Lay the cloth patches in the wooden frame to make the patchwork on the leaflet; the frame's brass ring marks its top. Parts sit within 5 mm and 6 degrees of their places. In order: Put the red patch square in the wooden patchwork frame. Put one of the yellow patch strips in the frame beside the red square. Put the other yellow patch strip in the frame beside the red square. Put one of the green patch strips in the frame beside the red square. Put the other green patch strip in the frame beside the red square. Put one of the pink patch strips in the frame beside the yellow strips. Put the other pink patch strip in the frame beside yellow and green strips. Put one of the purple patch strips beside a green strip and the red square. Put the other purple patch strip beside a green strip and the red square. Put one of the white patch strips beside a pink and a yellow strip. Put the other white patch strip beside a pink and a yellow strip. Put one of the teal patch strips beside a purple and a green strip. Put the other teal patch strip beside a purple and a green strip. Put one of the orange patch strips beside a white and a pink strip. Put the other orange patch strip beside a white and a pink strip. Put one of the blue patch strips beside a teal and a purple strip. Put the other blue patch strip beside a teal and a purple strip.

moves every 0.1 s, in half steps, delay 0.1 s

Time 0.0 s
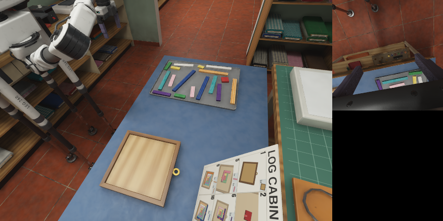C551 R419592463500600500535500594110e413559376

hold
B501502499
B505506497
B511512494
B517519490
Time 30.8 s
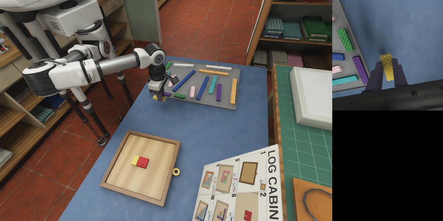C551 R478639376500600501467501406020e390573346

R471500391499498502500
R473500392499496502500
R473500392
R470500393498498499500
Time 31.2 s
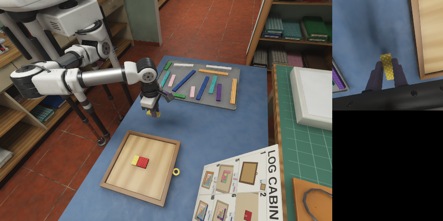C551 R472639353499600501469500405020e381575347

R470500393498498499500
R473502392498498499500
R473504396500498500500
R476508406500498500500
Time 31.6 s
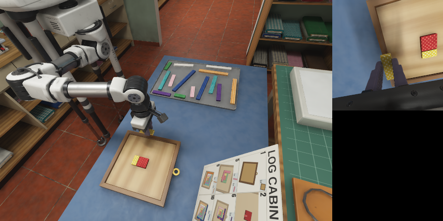C551 R466639330499600500471500404020e377578348

R481512430
R490514457
R496508479
hold
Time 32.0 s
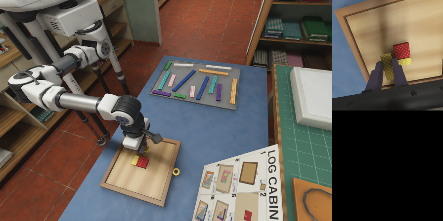C551 R462642317499600501471501404020e377580347

R500500500
hold
R500502500
R502510501
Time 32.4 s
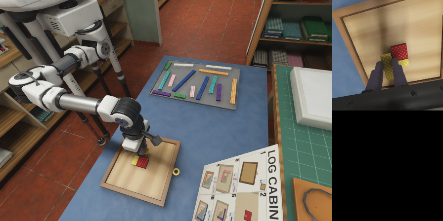C551 R462642317499600500471500404020e377580347

R501522503499498502500
R501532503
R501536503501500503500
R501532503501500503500
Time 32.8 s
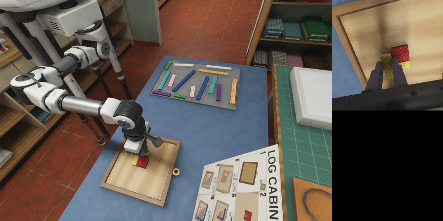C551 R462648317498600501472500404020e378582347

R500522500
R498514499
R497510497
hold
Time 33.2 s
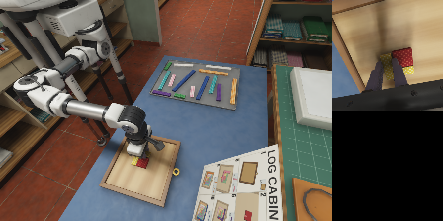C551 R462651317497600501472500404020e378584346

hold
hold
R500500500500500500510
R500500500500500500504
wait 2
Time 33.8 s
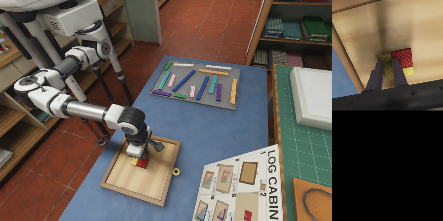C551 R462652317497600501472500404026e378584346

hold
hold
hold
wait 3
R501484503500500500504
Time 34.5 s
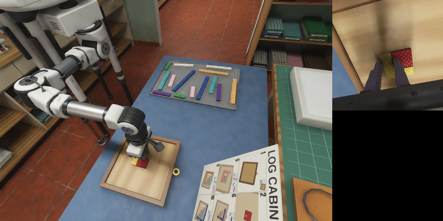C551 R462652317497600501472500404024e378584346

R504468510e502490501
R516456535500502500500
R531456562
R541464584
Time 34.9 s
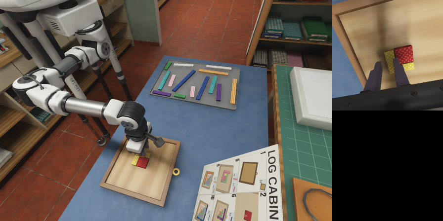C551 R464645322497600501471500404028e379580347

R545478596500502500500
R546490599
R547496601500504500500
R549498602
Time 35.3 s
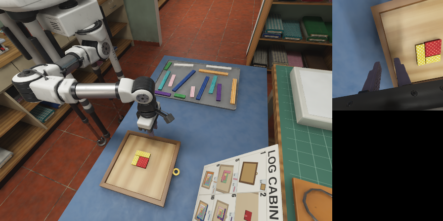C551 R474641341497600500470499405028e385577346

R547500601501502498500
R548500600501502498500e555500492
R548500600501502498500
R547500601501502498500
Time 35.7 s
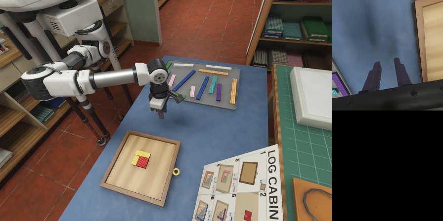C551 R484640363498600500468499405028e397575344

R547502601500502500500
R547502601500504500500
R548504600
R546508594501502498500
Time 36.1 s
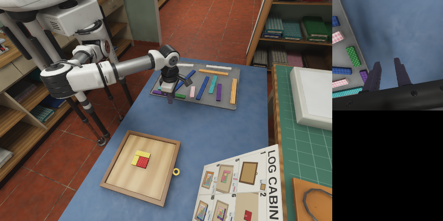C551 R494641384499600499466499406028e415573346

R541512586
R530518564501502498500
R519520538
R508514516
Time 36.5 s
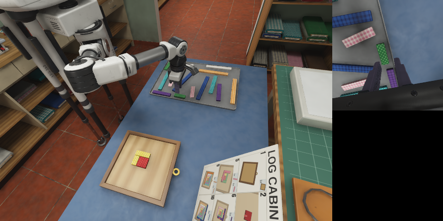C551 R501644401500600500465499406028e428574348

hold
hold
hold
R500514500
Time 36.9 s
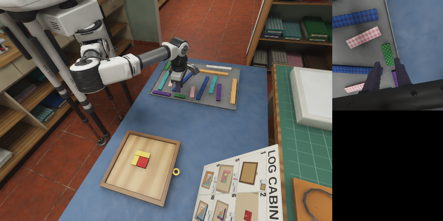C551 R502645402500600500465500406028e429574349

R500528500
R500542500e504528495
R500546500
R500538500
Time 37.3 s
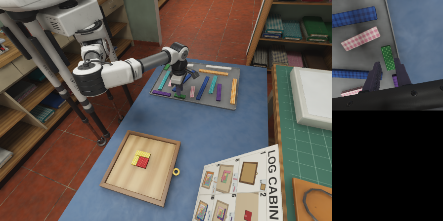C551 R502653402500600500465500406028e430579348

R500524500
R500512500
hold
hold
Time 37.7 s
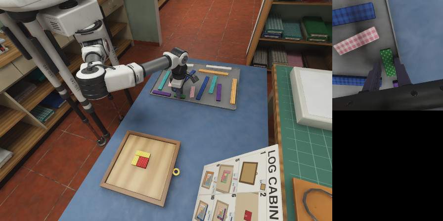C551 R502656402500600500465500406028e430580348

R500500500
R500500500500500500472
hold
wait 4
R500498500
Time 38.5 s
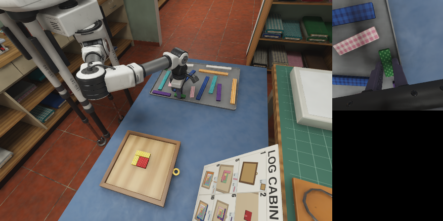C551 R502656402500600500465500406020e430580348

R501484498
R498468495500496500500
R493450484500486500500
R489442469500476500500
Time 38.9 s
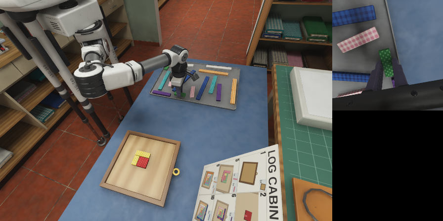C551 R501648399500600500472500404020e428577348

R481446451500470500500
R477458441500464500500
R473472433500462500500
R473482428500462500500
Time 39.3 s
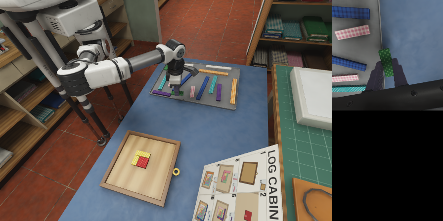C551 R496640386500600500497500400020e417575346

R472490426500464500500
R475492425500464500500
R475496425499462502500
R472500426499462502500
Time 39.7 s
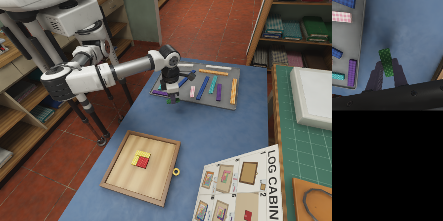C551 R491639371500600500524500403020e405577344

R472500426500462500500
R473500424500462500500
R473500424498462499500
R472500426498462499500
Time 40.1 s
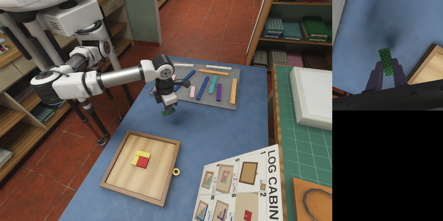C551 R485639355500600500550500413020e395579344

R472500426500462500500
R472500426500464500500
R473500424500464500500
R475500425500462500500
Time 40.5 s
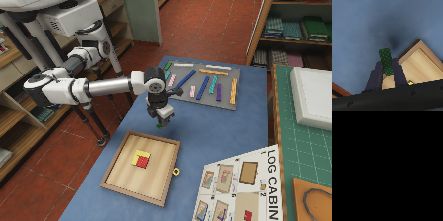C551 R479639339500600500571500430020e389582344

R474500427499462502500
R472502426497462501500
R473502424498462499500
R472502426500462500500
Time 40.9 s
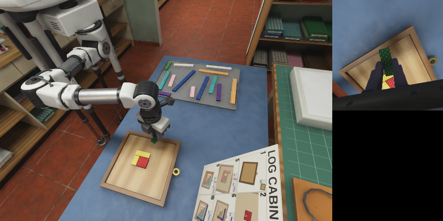C551 R474639325500600500586500449020e385584345

R475504429500464500500
R476508436498468499500
R482512449498478499500
R487512464500488500500
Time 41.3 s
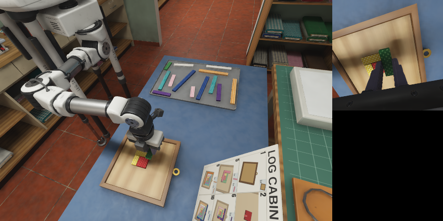C551 R469641312500600500595500469020e384585345

R495508481500494500500
R499504493
hold
hold
R500510500
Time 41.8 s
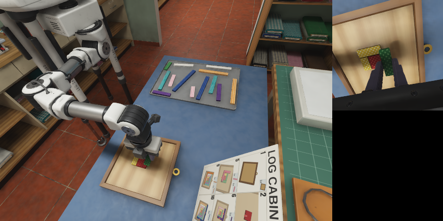C551 R468642309500600500596500472020e384586345

R502522501
R502534501
R502536501
R502530501
